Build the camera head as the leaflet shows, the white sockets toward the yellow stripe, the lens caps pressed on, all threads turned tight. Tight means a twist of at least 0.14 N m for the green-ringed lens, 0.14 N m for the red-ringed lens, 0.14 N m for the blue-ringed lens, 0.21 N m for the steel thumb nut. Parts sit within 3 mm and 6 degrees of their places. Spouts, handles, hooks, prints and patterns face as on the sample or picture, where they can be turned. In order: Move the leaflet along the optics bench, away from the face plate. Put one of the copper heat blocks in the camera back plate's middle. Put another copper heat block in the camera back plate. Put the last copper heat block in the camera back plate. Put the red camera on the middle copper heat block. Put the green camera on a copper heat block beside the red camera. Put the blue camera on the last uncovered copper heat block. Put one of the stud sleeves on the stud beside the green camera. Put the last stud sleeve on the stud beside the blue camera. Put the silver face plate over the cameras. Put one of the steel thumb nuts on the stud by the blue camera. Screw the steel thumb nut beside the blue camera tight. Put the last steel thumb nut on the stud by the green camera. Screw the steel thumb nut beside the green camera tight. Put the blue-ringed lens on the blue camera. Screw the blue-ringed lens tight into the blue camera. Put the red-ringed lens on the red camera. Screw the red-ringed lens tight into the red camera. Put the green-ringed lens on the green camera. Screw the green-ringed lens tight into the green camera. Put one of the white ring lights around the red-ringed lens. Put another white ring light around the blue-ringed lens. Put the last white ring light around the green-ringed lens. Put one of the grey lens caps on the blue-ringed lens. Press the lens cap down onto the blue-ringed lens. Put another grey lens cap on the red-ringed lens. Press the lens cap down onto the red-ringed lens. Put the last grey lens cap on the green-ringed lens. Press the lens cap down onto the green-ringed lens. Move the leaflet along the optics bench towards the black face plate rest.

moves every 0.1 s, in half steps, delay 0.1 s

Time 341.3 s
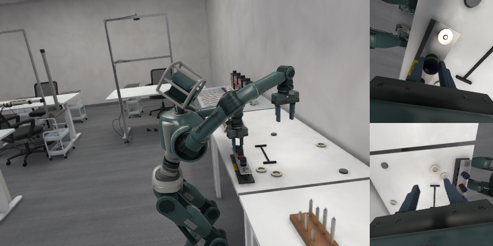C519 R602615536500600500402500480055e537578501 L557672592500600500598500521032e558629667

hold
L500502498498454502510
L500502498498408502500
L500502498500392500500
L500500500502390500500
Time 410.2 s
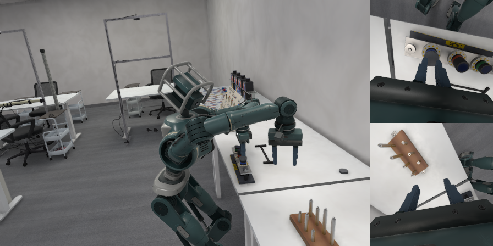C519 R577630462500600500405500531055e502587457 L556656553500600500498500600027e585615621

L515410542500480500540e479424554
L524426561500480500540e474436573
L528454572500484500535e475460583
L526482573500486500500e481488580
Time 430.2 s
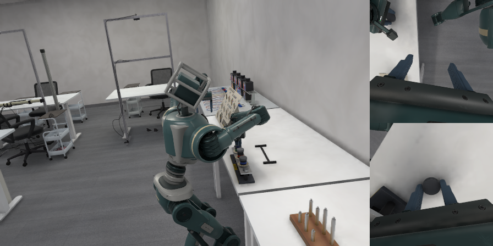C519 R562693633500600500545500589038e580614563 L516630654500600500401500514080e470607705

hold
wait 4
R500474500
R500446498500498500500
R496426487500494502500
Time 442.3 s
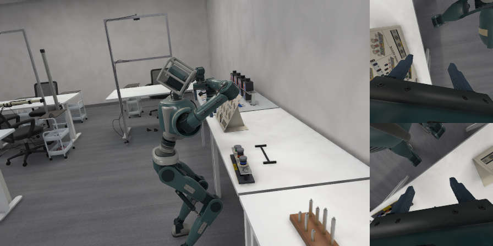C519 R530642674500600500535500594080e549586601 L517630741500600500406500535080e484607800

B505537488
B505536488
B505535489
B505534489
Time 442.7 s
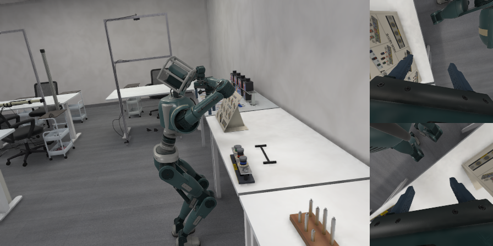C519 R529642687500600500538500592080e546586611 L519630753500600500408500538080e487607812

B505532489
B505531490
B504529491
B504528491
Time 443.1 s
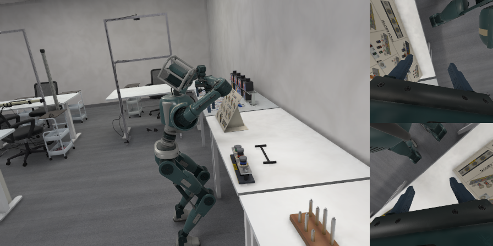C519 R530642699500600500541500591080e544586623 L522630766500600500409500541080e491607826

B504526491
B504525492
B503523492
B503520493
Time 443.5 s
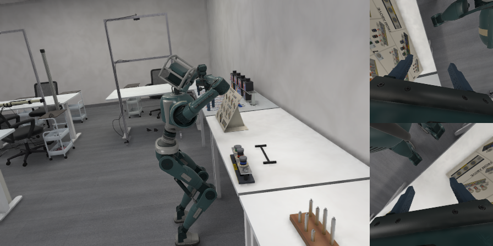C519 R530642710500600500544500590080e542586635 L524630777500600500410500544080e496607839

B503518494
B502517495
B502515495
B502512496
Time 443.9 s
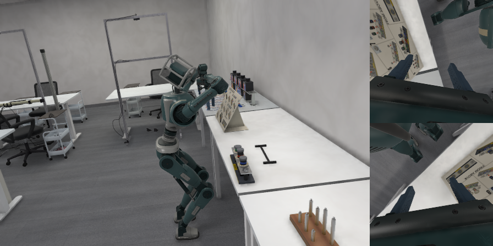C519 R530642716500600500545500589080e541586640 L525630783500600500411500545080e498607845

B501510497
B501508497
B501505498
B500503499
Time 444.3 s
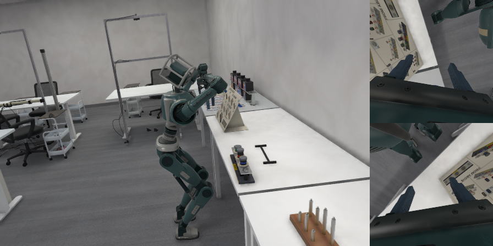C519 R530642719500600500546500589080e541586644 L526630787500600500411500546080e500607849

hold
hold
hold
hold
L502496522488492500460
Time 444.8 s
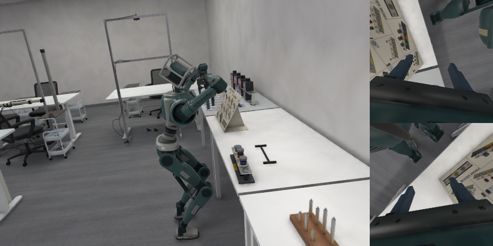C519 R530642720500600500546500589080e541586644 L526630787500600500411500546080e500607850

L506492548474482502460
L517494566463474506461
L529498574457470507500
L541504576455470510500
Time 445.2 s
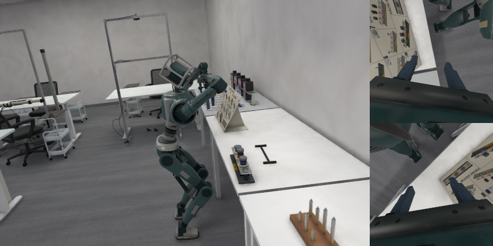C519 R530642720500600500546500589080e541586644 L528629796499598482406505534056e490616855

L549508575456470514500
L554512570456470517500
L558514565456472517500
L563518562455474520500
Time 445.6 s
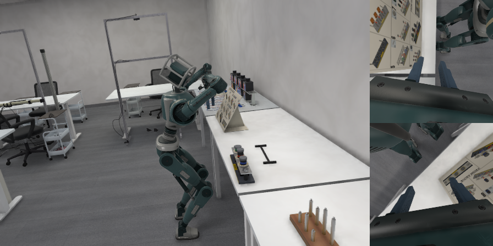C519 R530642720500600500546500589080e541586644 L540630814497583445400501507035e480626858

L569520559455476524500
L574522553456478526500
L575524546456480528500
L579528537456482530500e578498483
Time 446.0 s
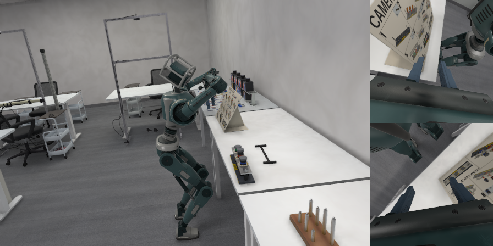C519 R530642720501600500546500589080e541586644 L555635827496558419402482492035e489626857

L581532523456484530500e591500477
L572532494460488527500
L556528470466492524500
L533518466475496518500
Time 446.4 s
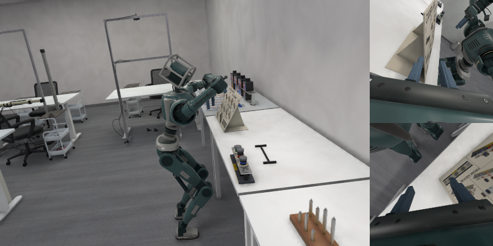C519 R531642720500600500546500589080e540586644 L571642830496529404409459492035e505629852

L513508471486498513500
L505502479491498508500
L502500488
hold
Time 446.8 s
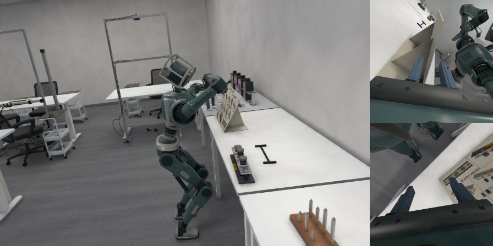C519 R530642720500600500546500589080e540586644 L574643825496517402413450495035e506631852

L500502498500500500500
hold
L500500500
L499500496
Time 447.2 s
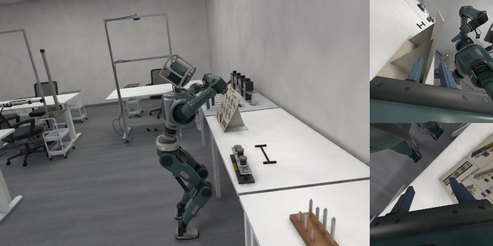C519 R530642720500600500546500589080e540586644 L574644824496517402414450495035e506631852

L498500476
L494502452500498500500
L494506440
L493510436
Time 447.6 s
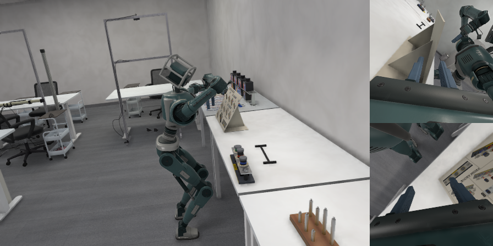C519 R530642720500600500546500589080e540586644 L573644817496517402413450494035e501631854

L497510436
L498510438
L500508449
L500506464
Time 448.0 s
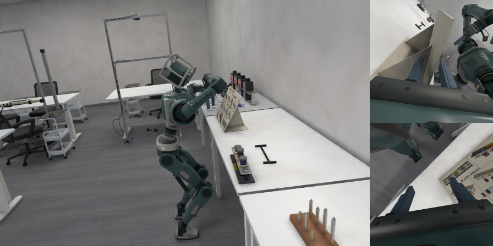C519 R530642720500600500546500589080e541586644 L572646805496517402413450494035e499632854

L500504476
L498504486
L499502494
hold
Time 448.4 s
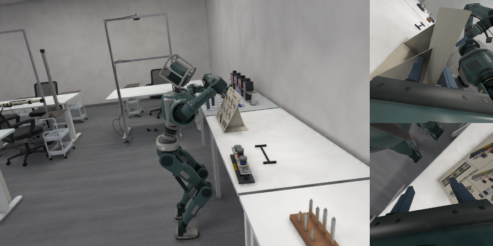C519 R530642720500600500546500589080e540586644 L572647799497517402414450494035e499632855

L500500500500500500465
hold
hold
hold
